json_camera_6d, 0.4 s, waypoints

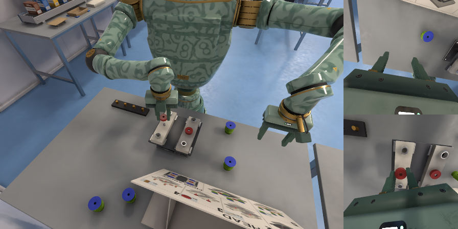R -32 9 683, 2 66 75, 100 2 -5, 28. L 326 79 565, 3 66 75, -93 -26 26, 62. Base. Camera 655, -3 -65 -76
{"right": {"position": [-0.032, 0.009, 0.683], "rotation": [0.046, -0.751, 0.659, 0.999, 0.019, -0.048], "gripper": 0.028}, "left": {"position": [0.326, 0.079, 0.565], "rotation": [-0.364, 0.709, -0.604, -0.931, -0.256, 0.261], "gripper": 0.062}, "base": [0.000, 0.000, 0.000]}

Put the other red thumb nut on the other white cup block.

{"right": {"position": [-0.032, 0.019, 0.683], "rotation": [0.046, -0.751, 0.659, 0.999, 0.019, -0.048], "gripper": 0.012}, "left": {"position": [0.326, 0.079, 0.565], "rotation": [-0.364, 0.709, -0.604, -0.931, -0.256, 0.261], "gripper": 0.062}, "base": [0.000, 0.000, 0.000]}
